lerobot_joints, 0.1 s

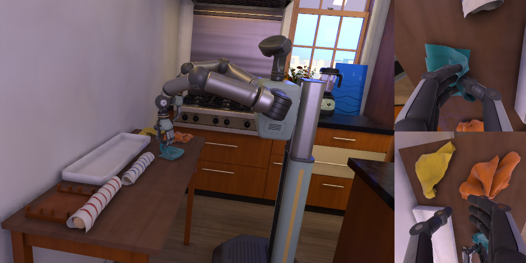R joints 117 35 -115 93 -72 10 -34, 631 -221 152, 23 1 -97, -97 0 -23, 31, tips 0 -25 145, 23 23 146, 0 23 147, -23 23 146. L joints 107 3 -122 69 -70 33 -43, 591 41 56, -12 0 -99, 95 -30 -11, 0, tips 0 7 142, 23 -5 145, 0 -11 146, -23 -4 145. Torso joints 684. Base. Camera 258 1464 545, 11 -96 -27, -99 -14 8
{"right_j1.pos": 117.1, "right_j2.pos": 35.2, "right_j3.pos": -114.8, "right_j4.pos": 92.6, "right_j5.pos": -72.3, "right_j6.pos": 10.4, "right_j7.pos": -33.7, "right_grip.pos": 24, "right_thumb_x.pos": 0.0, "right_thumb_y.pos": -24.9, "right_thumb_z.pos": 144.8, "right_index_x.pos": 23.0, "right_index_y.pos": 22.6, "right_index_z.pos": 146.3, "right_middle_x.pos": 0.0, "right_middle_y.pos": 23.4, "right_middle_z.pos": 146.5, "right_ring_x.pos": -23.0, "right_ring_y.pos": 23.4, "right_ring_z.pos": 146.5, "left_j1.pos": 107.0, "left_j2.pos": 3.3, "left_j3.pos": -122.1, "left_j4.pos": 68.7, "left_j5.pos": -69.5, "left_j6.pos": 32.9, "left_j7.pos": -42.6, "left_grip.pos": 0, "left_thumb_x.pos": 0.0, "left_thumb_y.pos": 6.7, "left_thumb_z.pos": 142.3, "left_index_x.pos": 23.0, "left_index_y.pos": -5.1, "left_index_z.pos": 145.3, "left_middle_x.pos": 0.0, "left_middle_y.pos": -11.2, "left_middle_z.pos": 146.4, "left_ring_x.pos": -23.0, "left_ring_y.pos": -4.3, "left_ring_z.pos": 144.5, "t1.pos": 683.9, "forward.pos": 0.0, "left.pos": 0.0, "turn_left.pos": 0.0}

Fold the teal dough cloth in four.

{"right_j1.pos": 117.1, "right_j2.pos": 35.2, "right_j3.pos": -114.8, "right_j4.pos": 92.6, "right_j5.pos": -72.3, "right_j6.pos": 10.4, "right_j7.pos": -33.7, "right_grip.pos": 24, "right_thumb_x.pos": 0.0, "right_thumb_y.pos": -25.2, "right_thumb_z.pos": 144.9, "right_index_x.pos": 23.0, "right_index_y.pos": 22.7, "right_index_z.pos": 146.4, "right_middle_x.pos": 0.0, "right_middle_y.pos": 23.1, "right_middle_z.pos": 146.4, "right_ring_x.pos": -23.0, "right_ring_y.pos": 23.9, "right_ring_z.pos": 146.3, "left_j1.pos": 108.5, "left_j2.pos": 6.1, "left_j3.pos": -120.3, "left_j4.pos": 74.4, "left_j5.pos": -69.5, "left_j6.pos": 30.4, "left_j7.pos": -40.9, "left_grip.pos": 0, "left_thumb_x.pos": 0.0, "left_thumb_y.pos": 2.1, "left_thumb_z.pos": 140.2, "left_index_x.pos": 23.0, "left_index_y.pos": -3.6, "left_index_z.pos": 144.8, "left_middle_x.pos": 0.0, "left_middle_y.pos": -5.5, "left_middle_z.pos": 144.3, "left_ring_x.pos": -23.0, "left_ring_y.pos": -4.4, "left_ring_z.pos": 144.5, "t1.pos": 683.9, "forward.pos": 0.1, "left.pos": -0.1, "turn_left.pos": 0.0}
